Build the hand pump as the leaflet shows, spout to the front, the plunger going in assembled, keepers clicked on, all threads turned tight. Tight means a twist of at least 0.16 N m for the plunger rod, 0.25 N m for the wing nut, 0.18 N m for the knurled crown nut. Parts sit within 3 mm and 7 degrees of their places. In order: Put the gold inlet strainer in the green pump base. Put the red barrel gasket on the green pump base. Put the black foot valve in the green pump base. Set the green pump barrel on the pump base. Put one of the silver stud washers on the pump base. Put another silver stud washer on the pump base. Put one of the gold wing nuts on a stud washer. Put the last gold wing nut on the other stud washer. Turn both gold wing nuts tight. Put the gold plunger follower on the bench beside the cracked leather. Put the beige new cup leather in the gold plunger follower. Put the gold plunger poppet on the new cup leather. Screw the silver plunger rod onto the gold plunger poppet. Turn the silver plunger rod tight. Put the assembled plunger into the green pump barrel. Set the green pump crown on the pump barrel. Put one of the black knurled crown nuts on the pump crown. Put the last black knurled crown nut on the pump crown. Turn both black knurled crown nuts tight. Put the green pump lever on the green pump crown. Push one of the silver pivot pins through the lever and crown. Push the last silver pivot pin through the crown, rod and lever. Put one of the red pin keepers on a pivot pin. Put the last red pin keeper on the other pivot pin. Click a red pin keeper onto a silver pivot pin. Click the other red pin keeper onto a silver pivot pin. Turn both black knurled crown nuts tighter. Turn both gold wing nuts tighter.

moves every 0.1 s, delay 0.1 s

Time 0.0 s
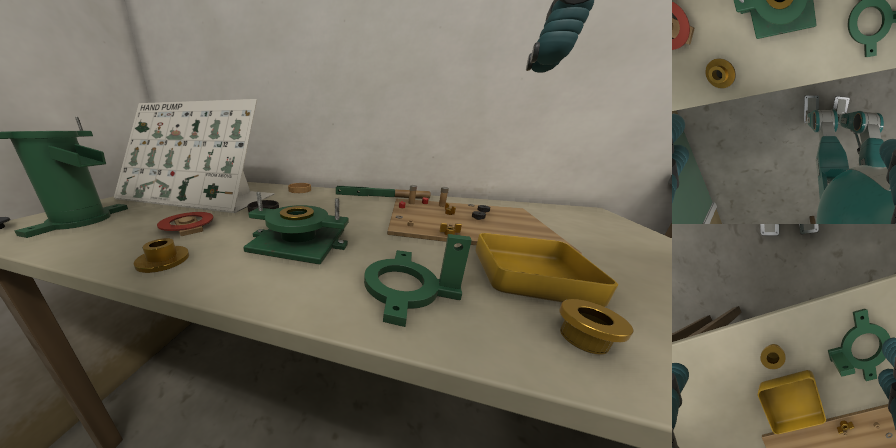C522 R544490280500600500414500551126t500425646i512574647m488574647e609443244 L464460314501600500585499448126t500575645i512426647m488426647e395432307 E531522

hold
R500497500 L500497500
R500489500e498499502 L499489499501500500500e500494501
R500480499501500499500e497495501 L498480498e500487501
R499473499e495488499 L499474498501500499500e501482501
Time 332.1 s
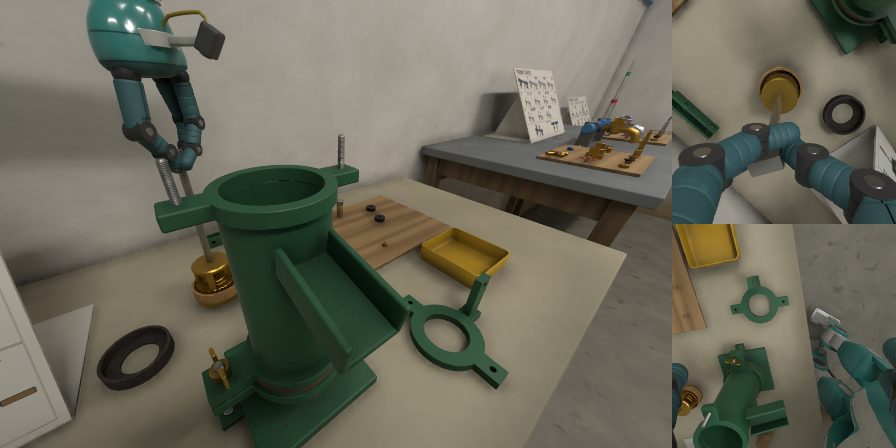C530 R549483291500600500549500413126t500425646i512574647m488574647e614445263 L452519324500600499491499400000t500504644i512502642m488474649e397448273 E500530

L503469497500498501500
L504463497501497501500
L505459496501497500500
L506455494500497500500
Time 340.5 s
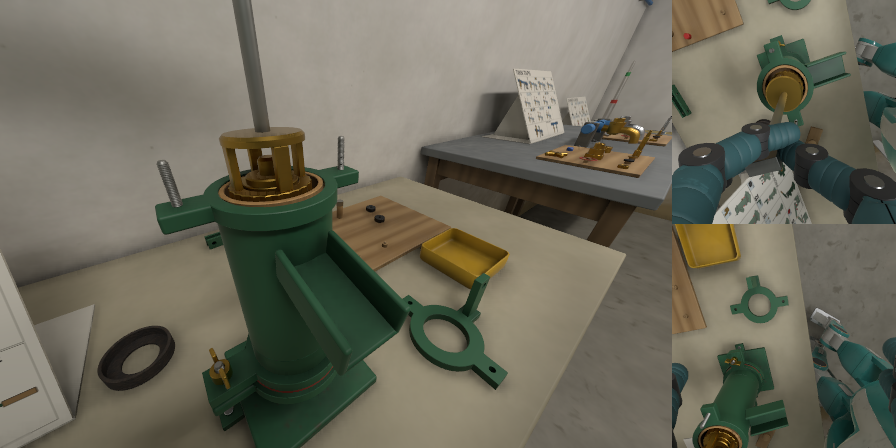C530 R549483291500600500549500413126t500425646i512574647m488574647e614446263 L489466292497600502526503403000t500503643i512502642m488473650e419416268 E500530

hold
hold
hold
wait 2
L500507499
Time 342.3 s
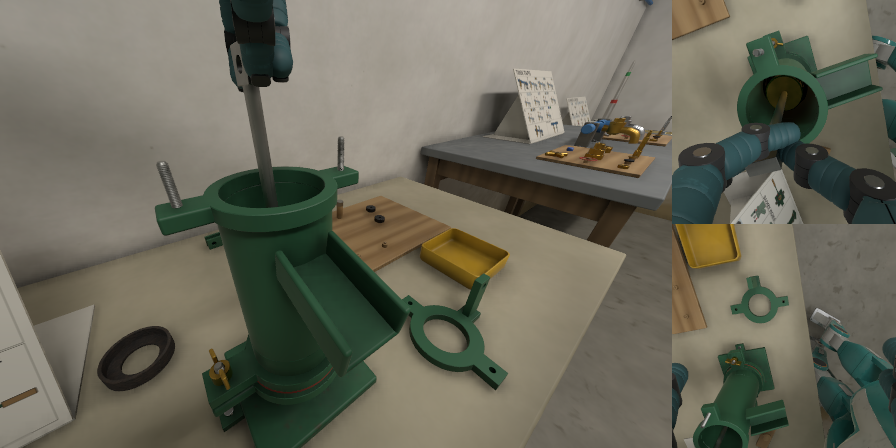C530 R549483291500600500549500413126t500425646i512574647m488574647e614446263 L489497292497600502526503403000t500503643i512502642m488473650e418427274 E500530

hold
hold
hold
L500497500
L500497501
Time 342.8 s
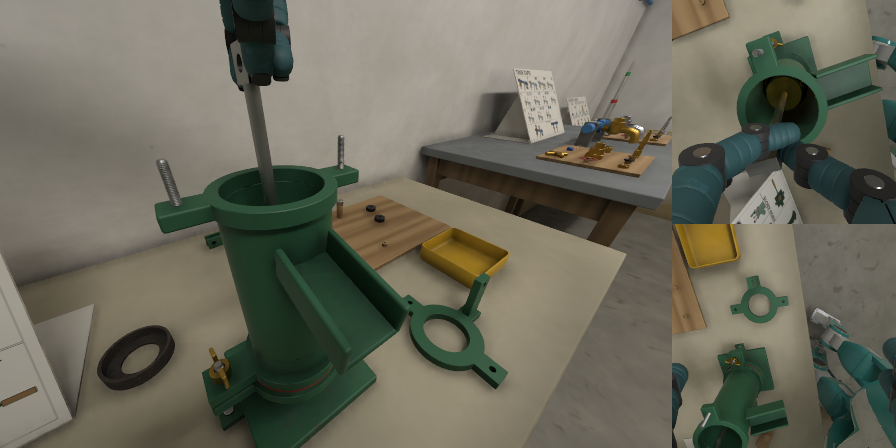C530 R549483291500600500549500413126t500425646i512574647m488574647e614446263 L489497292497600502526503403000t500503643i512502642m488473650e418427275 E500530

hold
L499497501t500471478
hold
L499499501
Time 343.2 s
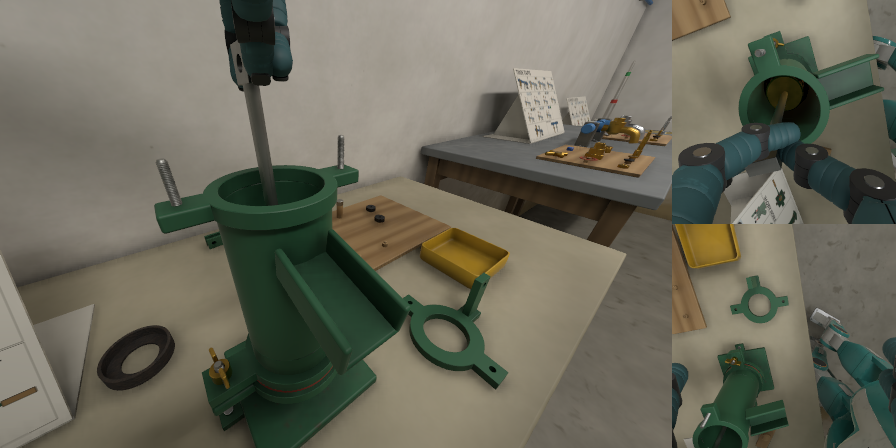C530 R549483291500600500549500413126t500425646i512574647m488574647e614446263 L489497292497600502526503403000t500503643i512502642m488473650e417427275 E500530

L500502501
L500503500
L500502499
L500501499
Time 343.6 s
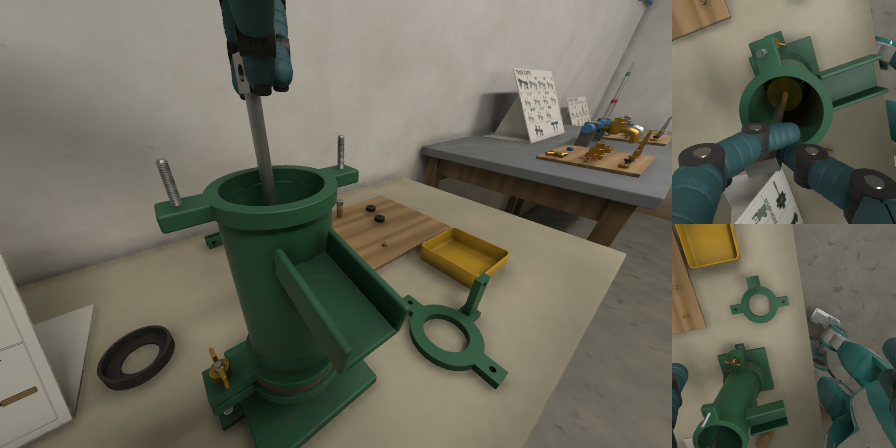C530 R549483291500600500549500413126t500425646i512574647m488574647e614446263 L489498293497600503526503403000t500503643i512502642m488473650e417428275 E500530

hold
hold
hold
L500503499500501500500t500484490i500507496m500519495
L501503499t500501500i500501500m500501500
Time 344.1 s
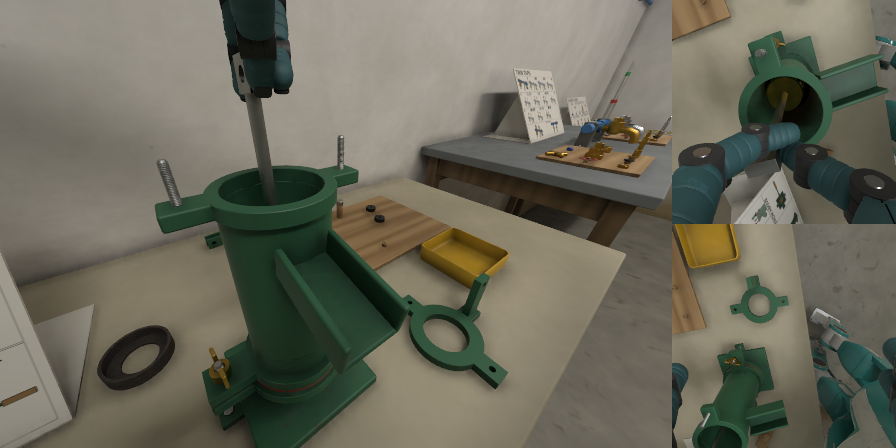C530 R549483291500600500549500413126t500425646i512574647m488574647e614446263 L489499292497600503525504403000t500503643i512502642m488473650e418428275 E500530

L501503499499501500500t500502500i500499500m500499500
L501503499499502500500t500502500i500498500m500497500
Lt500502500i500496500m500496500
Lt500509500i500487501m500494498
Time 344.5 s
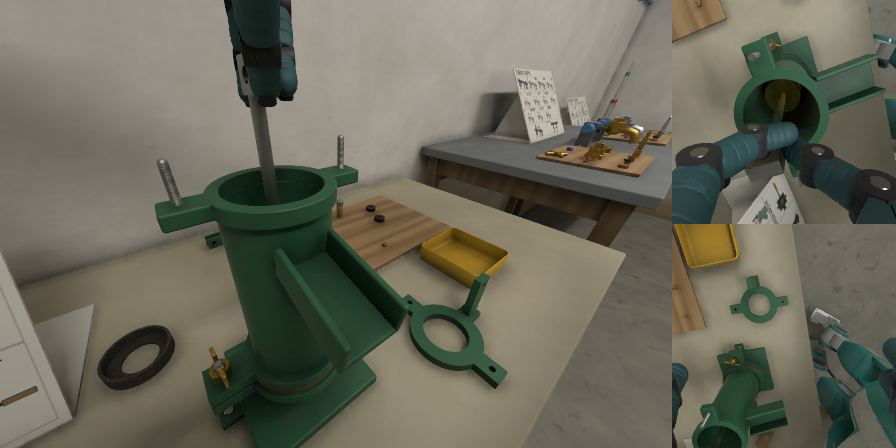C530 R549483291500600500549500413126t500425646i512574647m488574647e614446263 L490499292497600502523503403004t500507644i512500643m488471650e418428276 E500530

Lt500519501i500480503m500491497
Lt500527501i500472504m500487497
Lt500523501i500476503m500493499
Lt500513500m500499499
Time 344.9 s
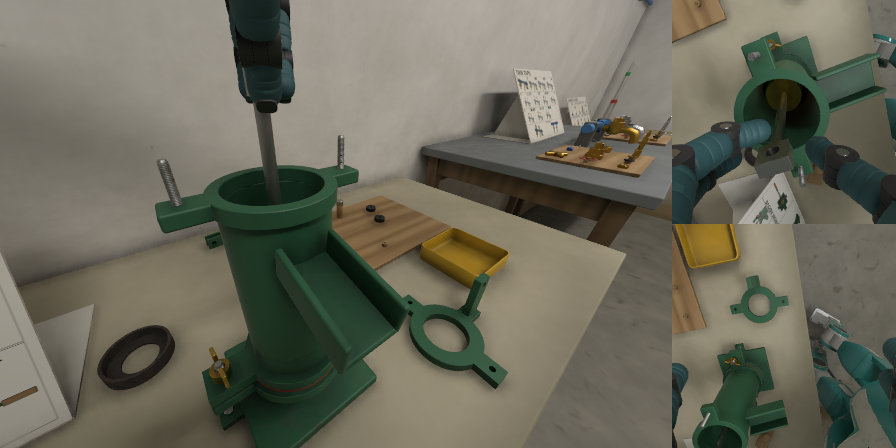C530 R549483291500600500549500413126t500425646i512574647m488574647e614446263 L490499292497600502523503403047t500532645i512475646m488460647e418428276 E500530

Lt500504500i500491500m500505499
Li500496500m500506499
Lt500499500
hold
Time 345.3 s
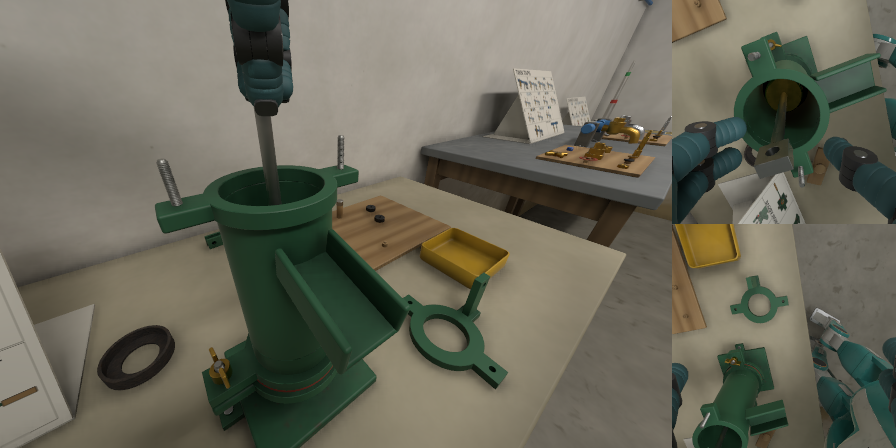C530 R549483291500600500549500413126t500425646i512574647m488574647e614446263 L490499292497600502523503403053t500536645i512467646m488464646e418428276 E500530

hold
R499510502500504500500t500505500i500495500m500495500 L500490500
R497522504500508500500 L498480500500499500500e498489493
R495536506500513500500t500505500m500495500 L490473500500493500500e491485488
R494546508500518500500t500504500i500496500m500496500 L480470500500486499500e481486484
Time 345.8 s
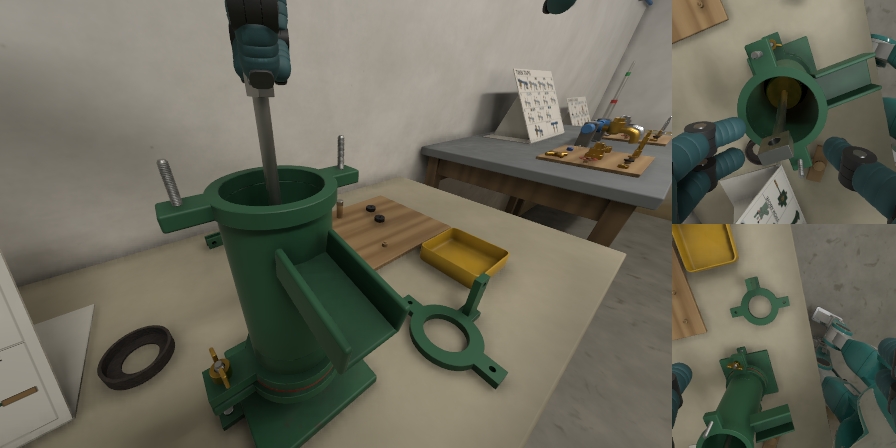C530 R549488292500600500543500410124t500429646i512570647m488570647e614448264 L489495292497600502524503403052t500535645i512467646m488465646e418426274 E500530

R493552509500520500500t500504500i500496500m500496500 L466477501500479499500e470491481
R492555509500521500500t500499500i500501500m500499500 L455485501500472499500e463494476
R492557510500522500500t500504501i500497501m500496501 L452492500500469499500
R492557510501522500500t500499500i500500499m500499500 L452494500500469499500
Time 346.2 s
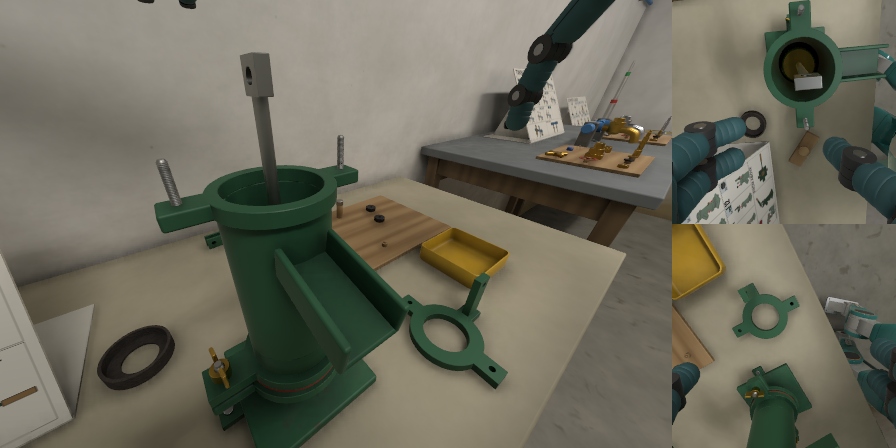C530 R546510295500600499515499401116t500433646i512566647m488565647e613457267 L475485292498600502553502415052t500535645i512467646m488465646e405422266 E500530

R493558510501522500500t500506501i500495501m500495501 L452497501499469499500
R493557510500522500500t500500499i500500499m500501499 L452496501499469499500
R493556510500521500500t500504500i500499500m500498500 L456497500499472500500e473503473
R493556509501520500500t500498499i500502499m500502499 L463498500499476500500
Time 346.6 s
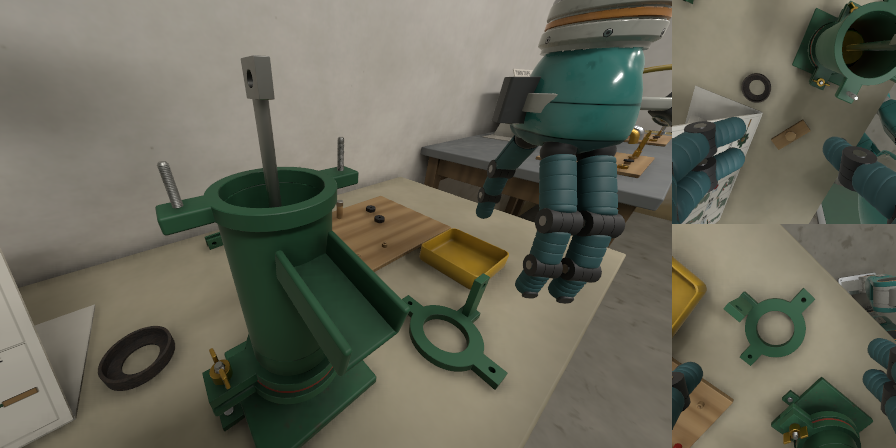C530 R542536300500600499481499402111t500435646i512564647m488563647e610471271 L454483293500600501586500449052t500535645i512467646m488465646e389424253 E500530

R494552508501518500500i500501499 L473498500500482500500
R495546506501514500500 L482498501500489500500
R497535504501508500500 L491499501500495500500
R500524501m500501500
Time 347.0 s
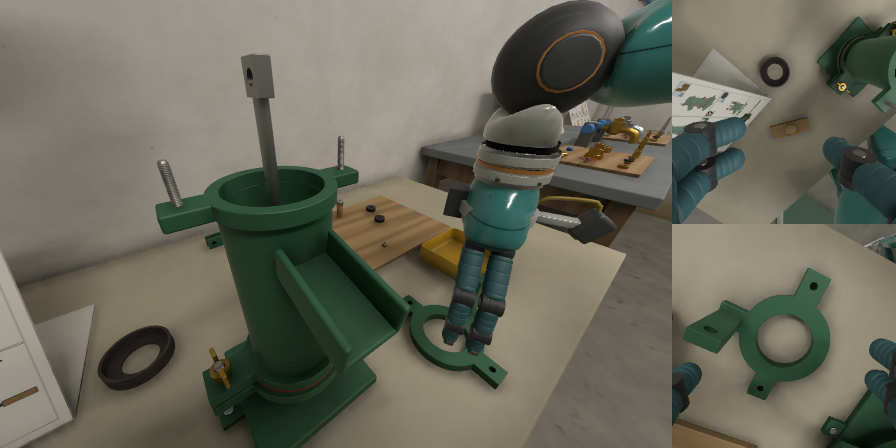C530 R539559303500600500456500410113t500434646i512565646m488564647e605485273 L441482293501600500597499475052t500535645i512467646m488465646e382426245 E500530

R501511500 L501500500500500501500
hold
L500500500
hold
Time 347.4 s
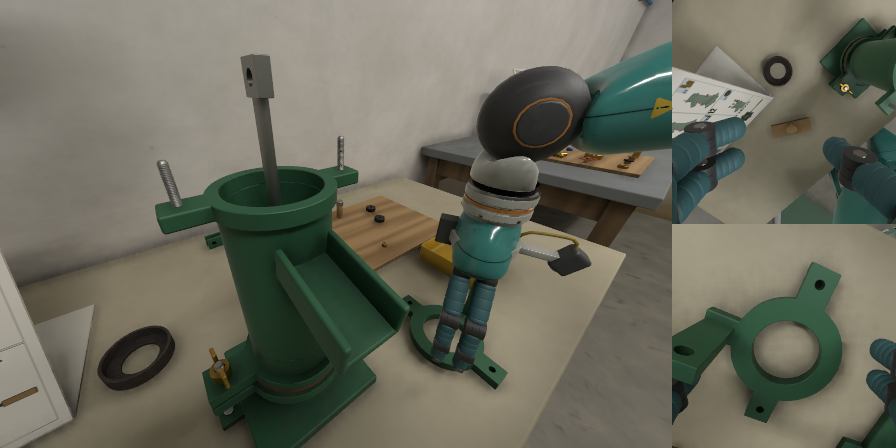C530 R539566303500600500454500411114t500434646i512565646m488565647e604488273 L440482293500600500597500477052t500535645i512467646m488465646e381426245 E500530

hold
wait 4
R498507501
R497513502500499500500
R497517502
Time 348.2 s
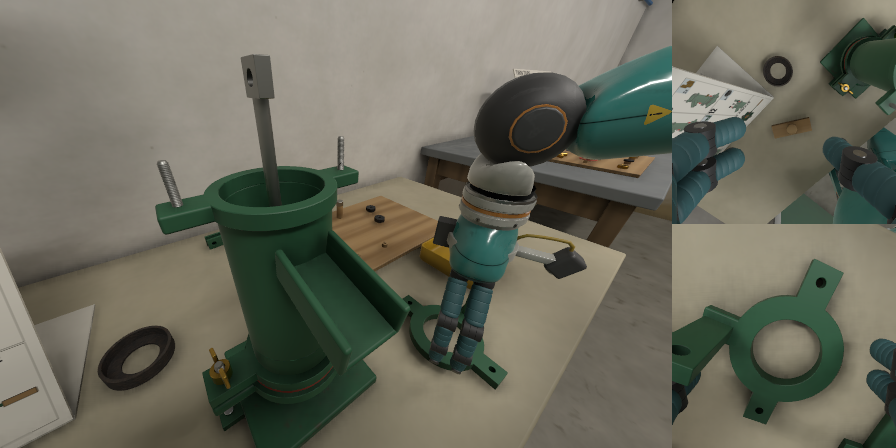C530 R538568304500600500454500411114t500434646i512565646m488565647e603489273 L440482293500600500597500477052t500535645i512467646m488465646e381426245 E500530

R498517502e495506502
R499516501
R500513500
R500507500
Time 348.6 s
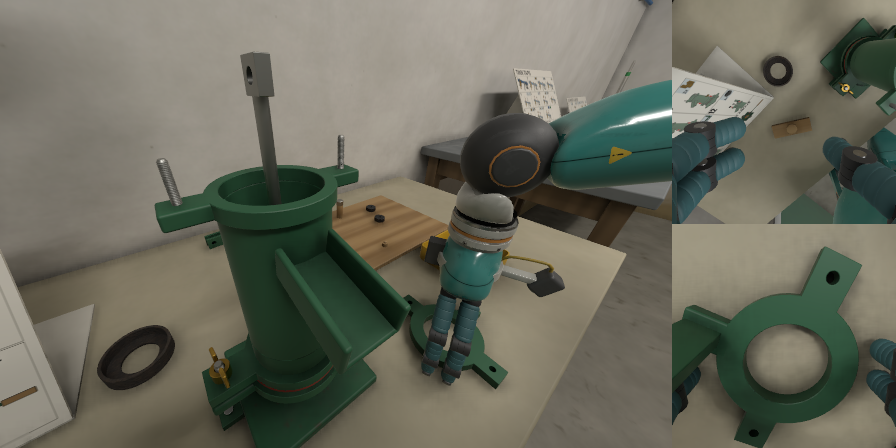C530 R538575304500600500455500411115t500434646i512565646m488566646e601493273 L440482293500600500597500477052t500535645i512467646m488465646e381426245 E500530

hold
Ri500499501 L500501501
hold
Rt500505500i500494500m500495500
